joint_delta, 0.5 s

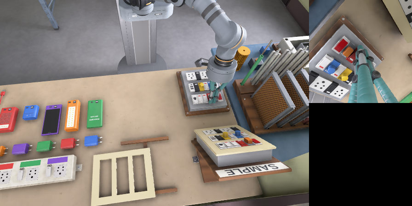R joints -6 -25 55 54 -27 71 -75, 699 268 65, 23 0 -97, 97 0 23, 2. Torso joints 639. Base. Camera 1081 -36 773, -49 7 -87, 13 99 1

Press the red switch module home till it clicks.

R500500528499509474511498 T499 B500500500
